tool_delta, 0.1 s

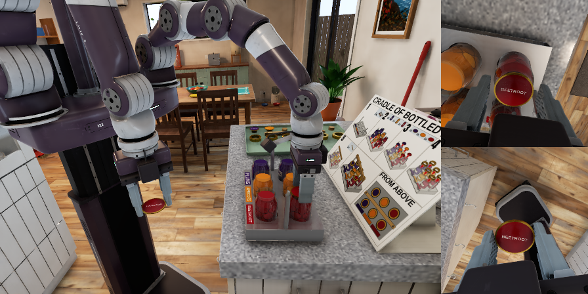R -159 303 391, -1 100 1, -87 0 -49, 49. L 179 359 486, 1 100 -1, -8 -1 -100, 60. Base. Camera 480, -3 43 90, 100 6 0

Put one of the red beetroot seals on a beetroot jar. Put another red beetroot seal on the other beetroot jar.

R500494500500500497496 L499500495 B500500500
